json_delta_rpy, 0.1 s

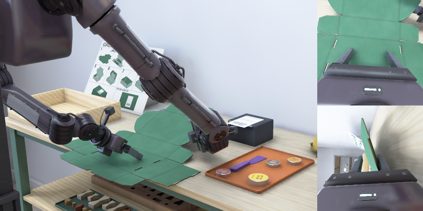R 593 -119 74, 51 85 -12, 12 -21 -97, 45. L 391 -3 18, 78 -1 -63, -1 -100 0, 100. Base. Camera -669 -1229 631, 68 68 -27, 70 -71 -4

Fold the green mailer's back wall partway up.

{"right": {"position": {"x": -5.7, "y": 0.9, "z": 9.9}, "rotation": {"roll": -2.6, "pitch": -4.9, "yaw": 2.1}, "grip": 0.36}}
